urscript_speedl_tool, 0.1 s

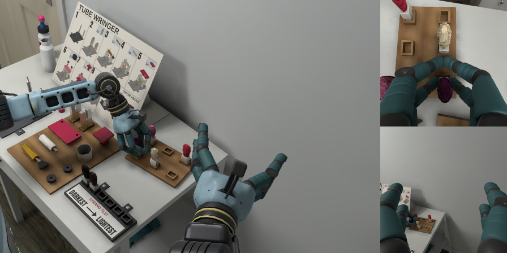R 116 489 451, 30 7 95, 94 13 -31, 112, tips 19 -66 131, 19 66 131, -19 66 131, -19 -66 131. L -72 928 850, 46 83 -31, -56 0 -83, 0, tips 19 6 130, 19 -7 130, -19 -14 131, -19 15 131. Base. Camera 980, 6 69 72, 100 -8 0

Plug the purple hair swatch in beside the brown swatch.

speedl(in_tool([0.000, 0.000, 0.000, 0.00, 0.00, 0.00]), a=5) # right
rq_move(0) # right
set_thumb([0.000, 0.000, 0.000]) # right
set_index([0.000, 0.000, 0.000]) # right
set_middle([0.000, 0.000, 0.000]) # right
set_ring([0.000, 0.000, 0.000]) # right
speedl(in_tool([0.019, 0.001, -0.031, 0.00, 0.00, 0.00]), a=5) # left
rq_move(255) # left
set_thumb([0.000, 0.000, 0.000]) # left
set_index([0.000, 0.000, 0.000]) # left
set_middle([0.000, 0.000, 0.000]) # left
set_ring([0.000, 0.000, 0.000]) # left
set_base([0.000, 0.000, 0.00])
